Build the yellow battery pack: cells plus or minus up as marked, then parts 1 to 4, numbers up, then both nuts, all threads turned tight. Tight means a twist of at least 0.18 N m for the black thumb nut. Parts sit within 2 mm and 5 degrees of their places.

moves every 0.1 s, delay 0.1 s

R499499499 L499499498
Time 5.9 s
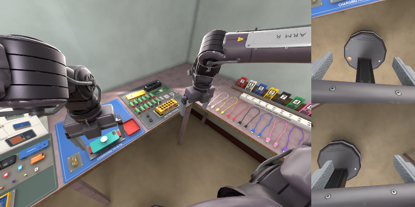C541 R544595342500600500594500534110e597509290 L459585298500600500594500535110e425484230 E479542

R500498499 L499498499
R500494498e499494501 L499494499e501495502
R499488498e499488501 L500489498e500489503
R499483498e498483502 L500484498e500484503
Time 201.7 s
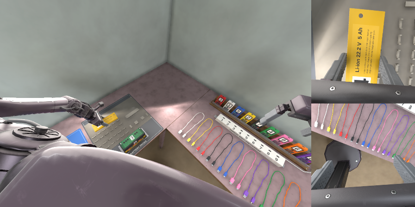C554 R608591288500600500594500465110e614505215 L416679337520597516562500421057e379552283 E520554

L543482475500498500500
L544489473
L545495473500499500500
L547499473500498499500
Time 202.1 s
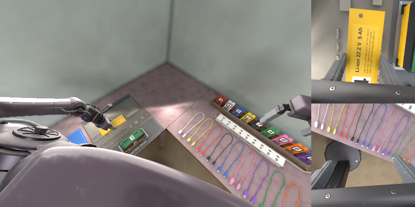C554 R608591288500600500594500465110e614505215 L435672326520597517564500423057e379552283 E520554

L547500473
L544500474500499500500
L539499477500499500500e509522513
L530501482
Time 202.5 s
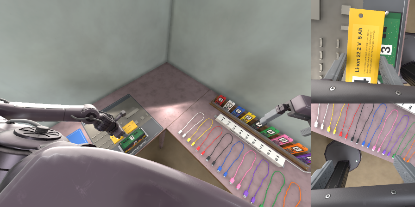C554 R608591288500600500594500465110e614505215 L455672315520597517566500425057e382561288 E520554

L518505489
L508507493
hold
hold
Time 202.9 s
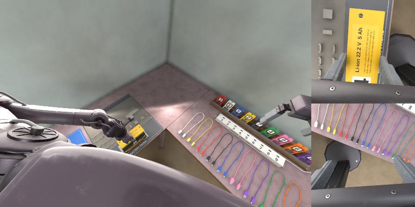C554 R608591288500600500594500465110e614505215 L462674311520597517566500425057e384565290 E520554

hold
L500500499500499500500
hold
L500499499
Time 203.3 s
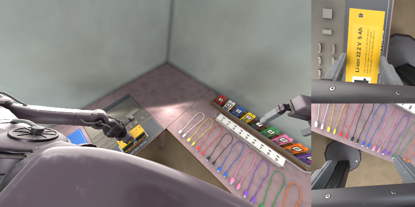C554 R608591288500600500594500465110e614505215 L462674311520597517566500425057e384565290 E520554

L500502499
L500509498
L500512498
L499509499
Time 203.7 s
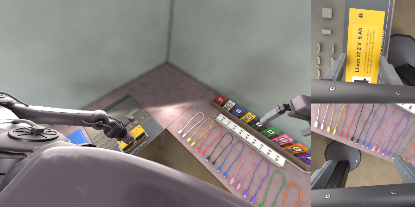C554 R608591288500600500594500465110e614505215 L462677311520597517566500425057e385567290 E520554

L499504499
L500501499
hold
hold
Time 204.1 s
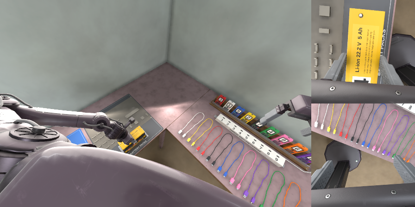C554 R608591288500600500594500465110e614505215 L462679311520597517566500425057e385568290 E520554

L500503499
L500506499
L499505500
hold
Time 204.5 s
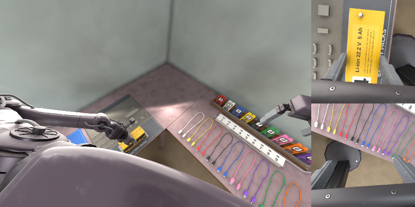C554 R608591288500600500594500465110e614505215 L462681311520597517567500425057e385569291 E520554

L499500499
L498500497
L499500497
L501500497
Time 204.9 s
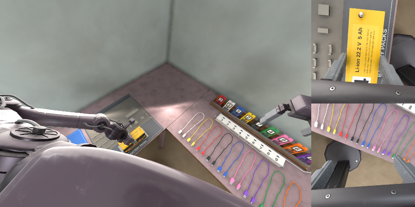C554 R608591288500600500594500465110e614505215 L462681311520596517566500425057e385569291 E520554

L502499498
L502499499
L502499500
L501500501
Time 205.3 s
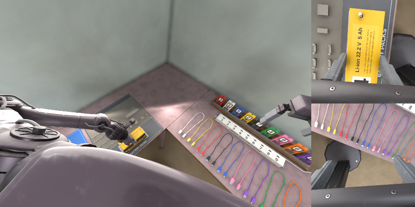C554 R608591288500600500594500465110e614505215 L463681311519597517566500425057e386569291 E520554

L500500500
L499501499
hold
hold
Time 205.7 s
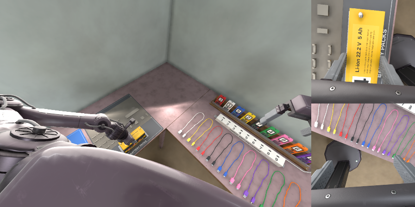C554 R608591288500600500594500465110e614505215 L462681311520597517567500425057e386570291 E520554

hold
L500500499500500500510
L500500499500500500508
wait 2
L499498499500499500500
